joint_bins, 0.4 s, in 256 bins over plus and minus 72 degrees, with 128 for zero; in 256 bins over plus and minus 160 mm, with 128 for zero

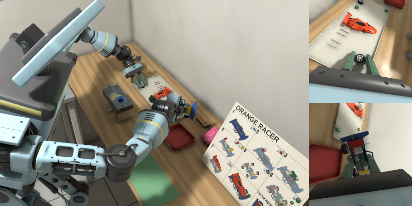R joints 99 2 -84 72 -111 36 -85, 590 195 158, 34 74 -57, 23 52 82, 39. L joints 97 92 -113 79 -17 46 -107, 401 571 20, 51 -52 -68, -72 -70 -1, 32. Torso joints 432. Base. Camera 517 -883 1039, -3 78 -62, 100 2 -2

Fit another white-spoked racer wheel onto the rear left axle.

128 128 128 128 128 128 128 68 128 128 129 128 127 128 129 54 128 128 128 128
